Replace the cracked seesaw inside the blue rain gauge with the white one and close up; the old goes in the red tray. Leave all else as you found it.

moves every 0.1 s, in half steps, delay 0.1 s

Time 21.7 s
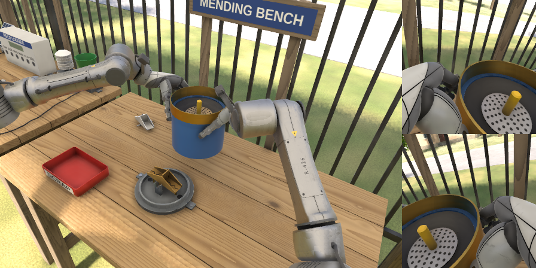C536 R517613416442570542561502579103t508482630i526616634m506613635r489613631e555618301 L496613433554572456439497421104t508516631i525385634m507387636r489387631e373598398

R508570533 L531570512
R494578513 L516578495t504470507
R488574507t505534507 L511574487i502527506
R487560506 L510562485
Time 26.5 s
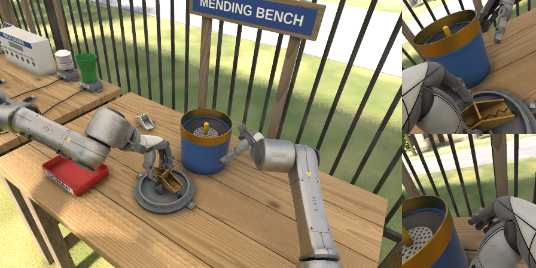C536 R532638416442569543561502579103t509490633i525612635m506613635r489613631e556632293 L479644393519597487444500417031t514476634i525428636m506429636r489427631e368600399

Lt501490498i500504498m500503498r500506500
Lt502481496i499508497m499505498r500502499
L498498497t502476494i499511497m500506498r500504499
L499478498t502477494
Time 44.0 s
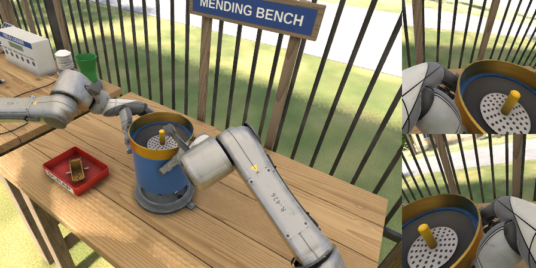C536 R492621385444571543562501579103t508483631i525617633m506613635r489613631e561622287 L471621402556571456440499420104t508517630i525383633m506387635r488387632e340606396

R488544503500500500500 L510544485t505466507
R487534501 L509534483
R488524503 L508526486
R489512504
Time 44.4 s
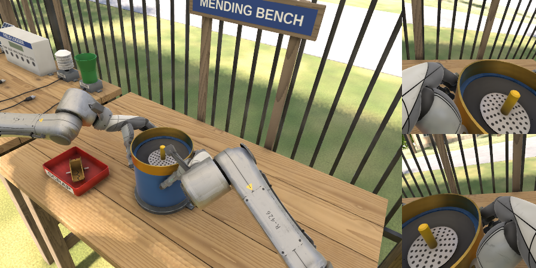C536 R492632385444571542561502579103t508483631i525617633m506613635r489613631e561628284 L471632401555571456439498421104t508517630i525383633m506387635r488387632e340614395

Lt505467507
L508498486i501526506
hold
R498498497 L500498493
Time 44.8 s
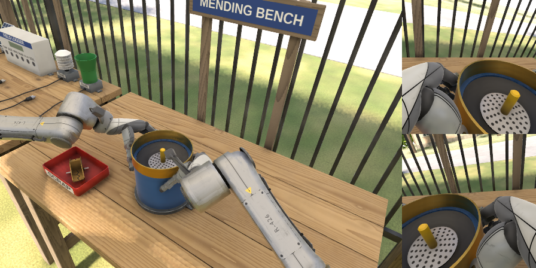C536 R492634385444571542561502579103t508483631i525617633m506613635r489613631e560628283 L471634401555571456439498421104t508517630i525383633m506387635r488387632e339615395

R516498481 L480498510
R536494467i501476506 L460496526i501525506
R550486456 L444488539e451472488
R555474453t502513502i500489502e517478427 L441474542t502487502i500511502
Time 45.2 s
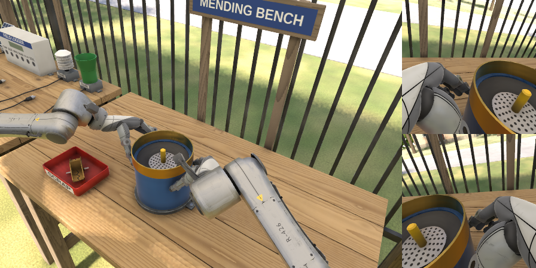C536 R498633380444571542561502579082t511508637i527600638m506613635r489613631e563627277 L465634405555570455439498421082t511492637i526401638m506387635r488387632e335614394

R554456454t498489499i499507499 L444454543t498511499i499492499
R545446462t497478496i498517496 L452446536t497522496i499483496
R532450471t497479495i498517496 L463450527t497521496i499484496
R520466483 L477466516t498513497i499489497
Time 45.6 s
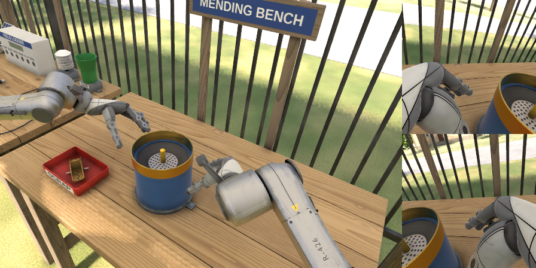C536 R509624371444571543562502579094t510499635i526606637m506613635r489613631e566620262 L454625414556570455439498421093t510501635i525397637m506387635r488387632e326605391

R508484493 L490482506
Rt500498500
R499498498t500499500 Lt500501500
hold
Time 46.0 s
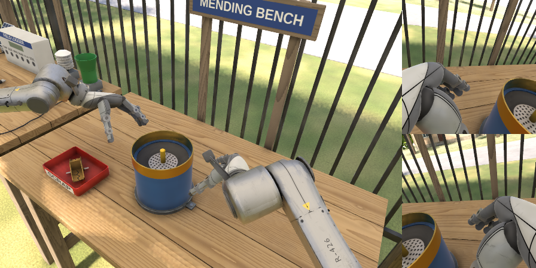C536 R511622370444571542561502579103t509490633i525612635m506613635r489613631e567617260 L453622415555570455439498421104t509509633i525388635m506387635r488387632e325602390

hold
hold
hold
hold
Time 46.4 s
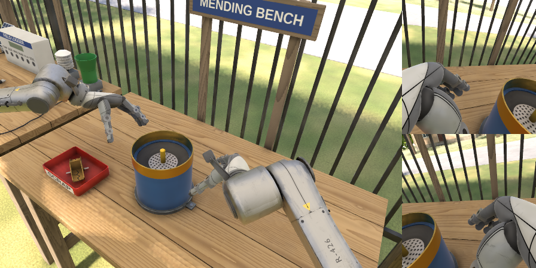C536 R511622370444571542561502579103t509490633i525612635m506613635r489613631e567617259 L453622415555570455439498421104t509510633i525388635m506387635r488387632e325602390

hold
hold
hold
hold
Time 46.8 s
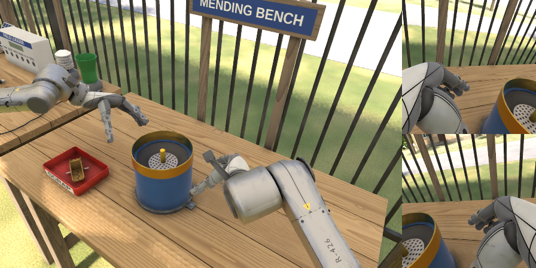C536 R511622370444571542561502579103t509490633i525612635m506613635r489613631e567617259 L453622415555570455439498421104t509510633i525388635m506387635r488387632e325602390

done
